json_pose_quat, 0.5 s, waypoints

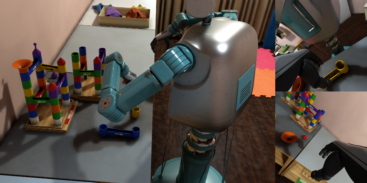R 460 -251 899, 0 0 -100, 87 50 0, 57, tips 15 11 124, 21 82 126, 4 83 126. L 332 144 836, -1 0 -100, 68 73 0, 51, tips 15 -14 124, 21 -80 126, 4 -80 125. Base. Camera -381 1066 1663, 50 -66 -57, -78 -63 4
{"right": {"position": [0.460, -0.251, 0.899], "rotation": [0.001, 0.502, 0.865, 0.000], "gripper": 0.057, "thumb": [0.015, 0.011, 0.124], "index": [0.021, 0.082, 0.126], "middle": [0.004, 0.083, 0.126]}, "left": {"position": [0.332, 0.144, 0.836], "rotation": [0.003, -0.364, -0.931, 0.000], "gripper": 0.051, "thumb": [0.015, -0.014, 0.124], "index": [0.021, -0.080, 0.126], "middle": [0.004, -0.080, 0.125]}, "base": [0.000, 0.000, 0.000]}

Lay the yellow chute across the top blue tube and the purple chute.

{"right": {"thumb": [0.015, 0.010, 0.124]}, "left": {"position": [0.331, 0.143, 0.814], "rotation": [0.002, -0.381, -0.925, 0.001], "gripper": 0.052, "thumb": [0.015, -0.013, 0.124]}}
